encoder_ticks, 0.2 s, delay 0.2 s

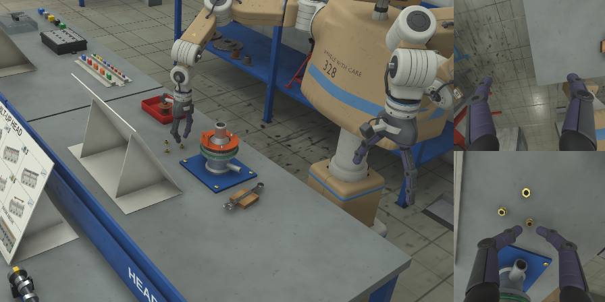R joints 93 41 -125 81 -58 7 -79, 419 -382 45, 0 0 -100, -86 -50 0, 23, tips 0 -20 146, 0 19 147. L joints -24 146 24 90 -76 50 -149, 372 427 382, 0 0 -100, 0 -100 0, 126, tips 0 75 146, 0 -74 147. Torso joints 604. Base. Camera 1099 991 961, -45 -72 -53, -86 50 6
3109,2516,628,2967,1391,2128,1147,23,0,-20,146,0,19,147,1777,3713,2325,3066,1185,2611,351,126,0,75,146,0,-74,147,604,0,0,2048

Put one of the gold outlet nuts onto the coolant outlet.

3075,2502,626,2938,1416,2122,1139,23,0,-20,146,0,19,147,1776,3713,2325,3066,1185,2612,351,126,0,75,146,0,-74,147,604,0,0,2048
